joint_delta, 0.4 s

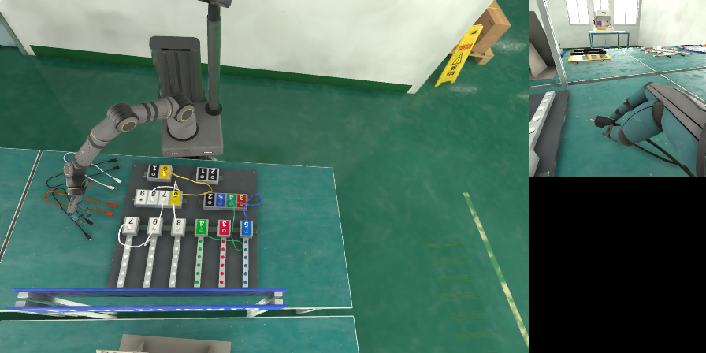R joints 55 59 -9 76 -88 -51 112, 479 -398 88, 53 48 -70, 72 -69 7, 3, tips 13 27 104, 13 48 106, 6 37 55. Torso joints 584. Base. Camera 966 85 1366, -44 20 -88, 14 98 15

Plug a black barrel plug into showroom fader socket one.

R518406503578476403336497t501507498i501491497m500501498 B500500500
